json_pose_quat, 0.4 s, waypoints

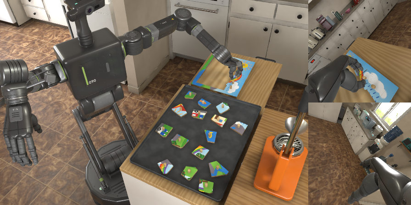R 530 -349 460, 0 0 -100, 92 -39 0, 96, tips 15 -12 123, 21 106 124, 4 106 125, -13 107 122, -28 104 102. L 271 706 55, 2 2 -100, 13 -99 -2, 27, tips 15 -26 124, 24 -68 126, 6 -68 126, -10 -42 63, -21 -39 58. Base. Camera 1195 -278 1102, -66 32 -68, 51 86 -8
{"right": {"position": [0.530, -0.349, 0.460], "rotation": [0.000, -0.833, -0.553, 0.001], "gripper": 0.096, "thumb": [0.015, -0.012, 0.123], "index": [0.021, 0.106, 0.124], "middle": [0.004, 0.106, 0.125], "ring": [-0.013, 0.107, 0.122], "little": [-0.028, 0.104, 0.102]}, "left": {"position": [0.271, 0.706, 0.055], "rotation": [0.011, -0.998, -0.063, -0.012], "gripper": 0.027, "thumb": [0.015, -0.026, 0.124], "index": [0.024, -0.068, 0.126], "middle": [0.006, -0.068, 0.126], "ring": [-0.010, -0.042, 0.063], "little": [-0.021, -0.039, 0.058]}, "base": [0.000, 0.000, 0.000]}

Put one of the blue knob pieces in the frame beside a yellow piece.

{"right": {"rotation": [-0.001, -0.830, -0.558, 0.001]}, "left": {"position": [0.312, 0.614, 0.069], "rotation": [-0.002, -0.962, 0.273, -0.005], "gripper": 0.028, "ring": [-0.010, -0.041, 0.065], "little": [-0.021, -0.039, 0.060]}}
